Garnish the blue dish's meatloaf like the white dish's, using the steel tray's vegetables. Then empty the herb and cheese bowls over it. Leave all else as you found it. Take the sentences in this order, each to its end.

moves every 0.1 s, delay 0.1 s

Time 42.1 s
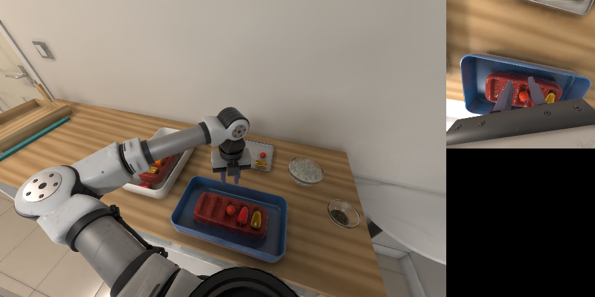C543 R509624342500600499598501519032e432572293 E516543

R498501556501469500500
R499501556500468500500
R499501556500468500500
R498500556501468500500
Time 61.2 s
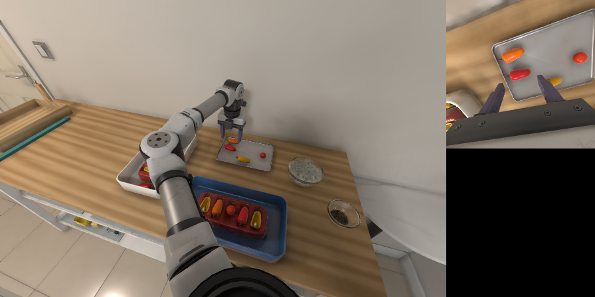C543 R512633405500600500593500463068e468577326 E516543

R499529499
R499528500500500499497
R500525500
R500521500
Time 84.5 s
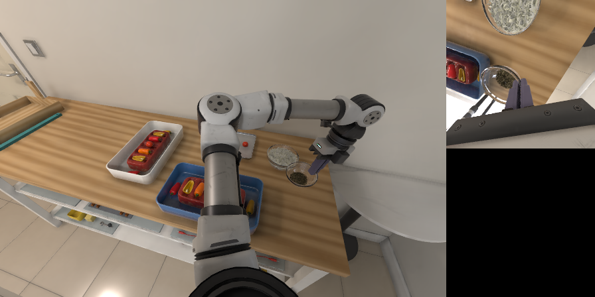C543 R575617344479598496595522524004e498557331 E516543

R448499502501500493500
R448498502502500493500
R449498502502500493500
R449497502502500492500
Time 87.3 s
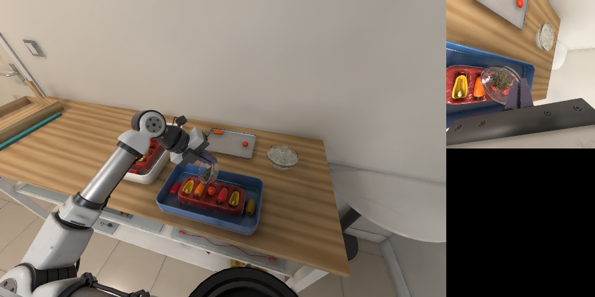C543 R495608347566573517571432518004e422603262 E516543

R481495499504500482500
R483496499504500483500
R485497498504500484500
R486497498504500484500
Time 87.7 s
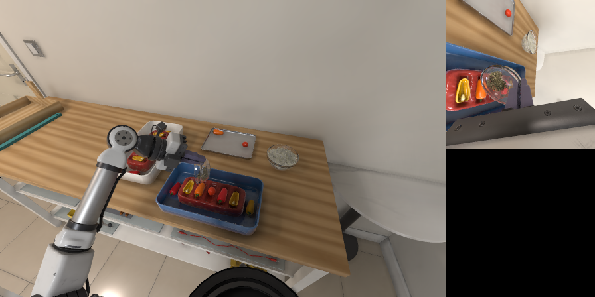C543 R487607347582553522551415513004e426617255 E516543

R487498497504500484500
R490498497504500484500
R499498495503500488500
R509498494502500492500
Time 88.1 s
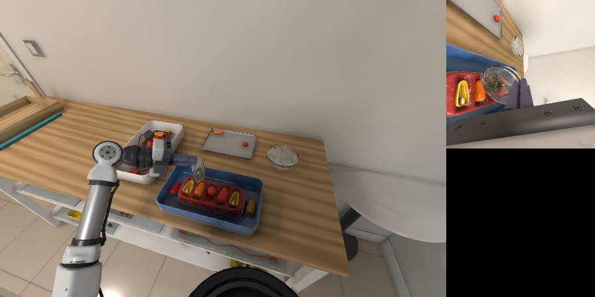C543 R482606346592532524531405508004e431628251 E516543

R515499494501500495500
R518499494
R518499494500501498500
R518499494501501498500e504506496
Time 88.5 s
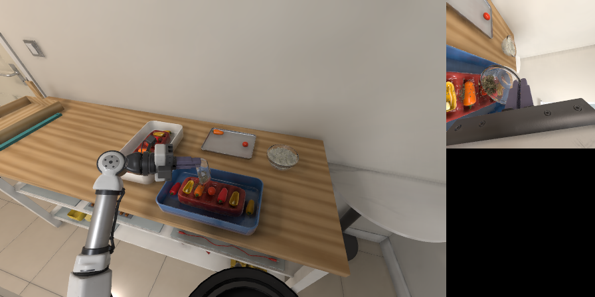C543 R486605343594523525522403506003e435634249 E516543

R517499495501500498500
R517499494501500498500
R517500494500500498500
R518499494500500498500
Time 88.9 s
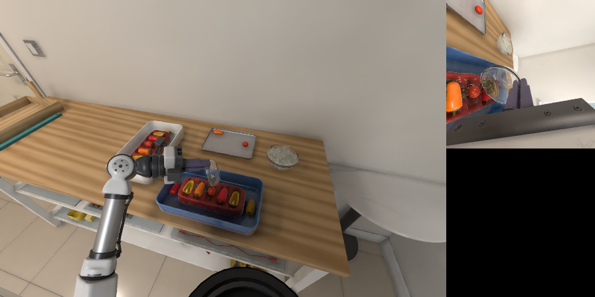C543 R494605341595521525520402505003e437637248 E516543

R518499494500500498500
R517499494501500498500
R517499494501500497500
R517498494501500496500
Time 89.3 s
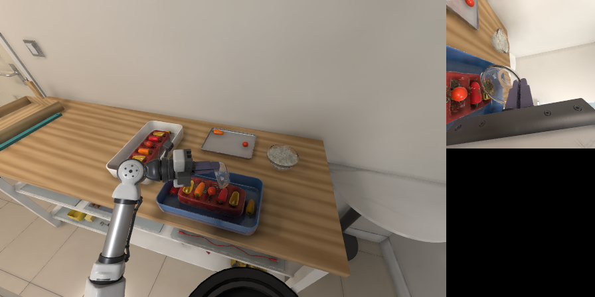C543 R501605339595518525517402505003e440640247 E516543

R516499493502500493500
R515499492502500491500
R513499492503500489500e522522491
R511499492503500490500e522520491
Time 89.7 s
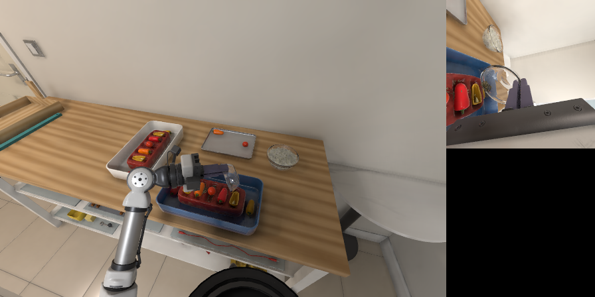C543 R507604336596509525509400502003e446647245 E516543

R506500495502500493500
R502499498
hold
hold
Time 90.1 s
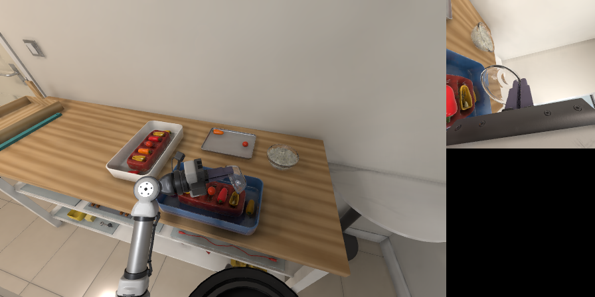C543 R510604334597499526499400500003e452652242 E516543

hold
hold
hold
hold
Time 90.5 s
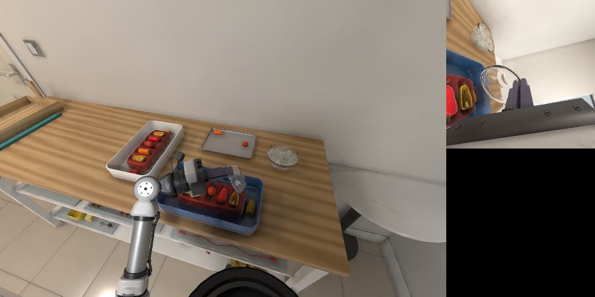C543 R510604334597499525499400500003e452652242 E516543

hold
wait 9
R506499501498500507500
R512497503496500514500
R516496503495501519500
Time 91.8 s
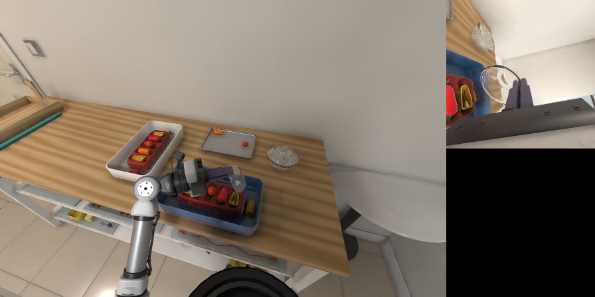C543 R510604334597499525499400500003e450651243 E516543

R516497503495501519500
R519499504495500519500
R523500504495500519500
R528501504496500519500
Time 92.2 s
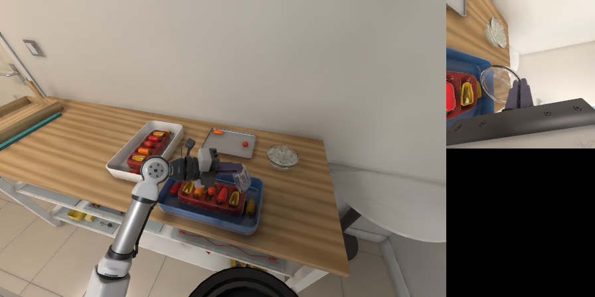C543 R518603336593529523528404508003e436634251 E516543

R533503504496500520500
R537505504495500520500
R539505504495500519500
R540505504495500519500
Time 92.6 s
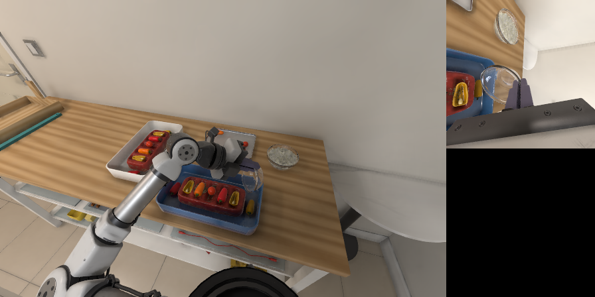C543 R530604338581555520554417514003e427613269 E516543

R540506504495500519500
R540507504495500520500
R540507504495500520500
R541507504496500520500
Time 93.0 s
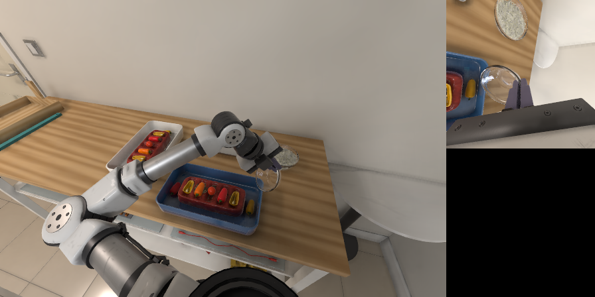C543 R547606339563576515574435519003e432589293 E516543

R541508504496500519500
R541508504496500519500
R540508504495500520500
R539508503495500520500
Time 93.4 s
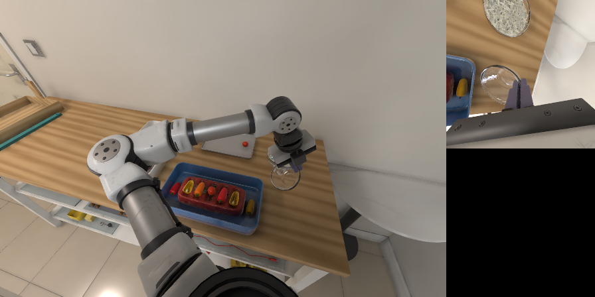C543 R564609341540591510588459522003e453569315 E516543

R537508503495500520500
R534508503496500519500
R531508502496500519500
R528508501496500519500
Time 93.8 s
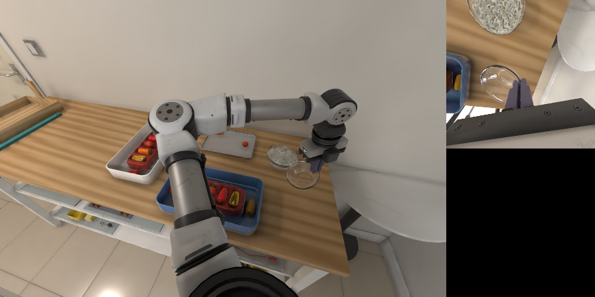C543 R579612342513599503596487524003e482558328 E516543

R526508501495500520500
R526510502495500520500
R525514502496500519500
R522525501497500516500
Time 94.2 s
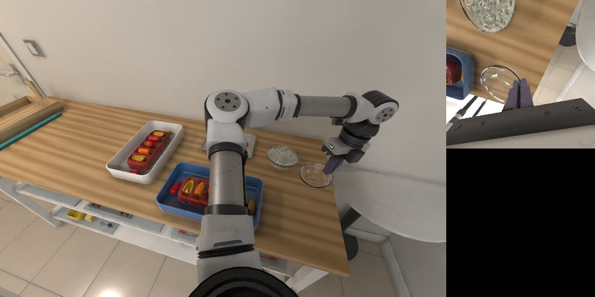C543 R590616343485599496596515524003e509555332 E516543

R516535501497500512500
R509542501498500507500
R503542501
R500536500
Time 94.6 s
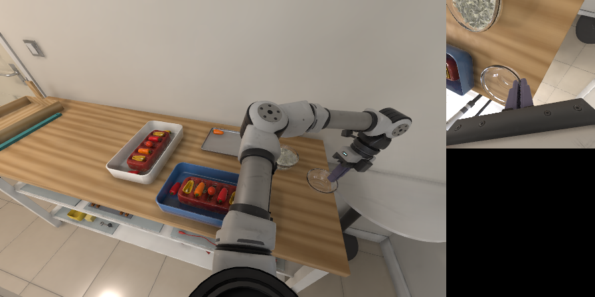C543 R596629343468594491591533523003e527563332 E516543

R499529500
R500522500
R500517500500500500523
R500510500
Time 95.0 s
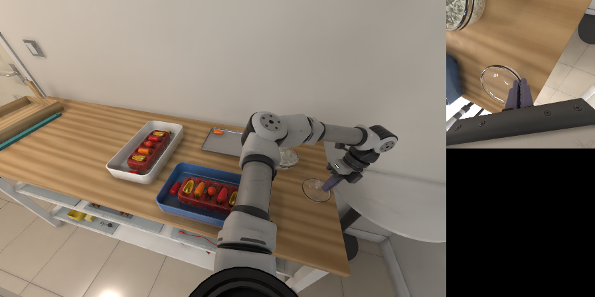C543 R597641343468594491591533523003e528569333 E516543

hold
hold
hold
hold
